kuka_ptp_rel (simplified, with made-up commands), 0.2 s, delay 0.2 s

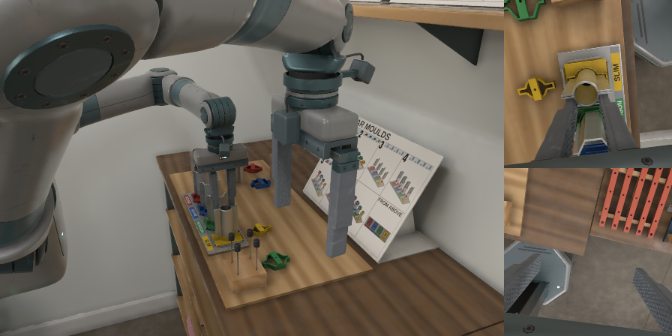R joints -14 132 27 117 -50 79 -142, 455 -362 341, 0 0 -100, 0 -100 0, 128. L joints 91 34 -91 120 90 -89 -9, 507 119 106, 1 0 -100, -100 8 -1, 30. Torso joints 670. Base. Camera 187 -776 638, 38 83 -41, 91 -42 -2

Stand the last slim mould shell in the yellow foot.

L: PTP_REL {A1 -0.05, A2 -0.01, A3 -0.03, A4 -0.08, A5 0.00, A6 0.00, A7 -0.08}
L: GRIP(52.5)
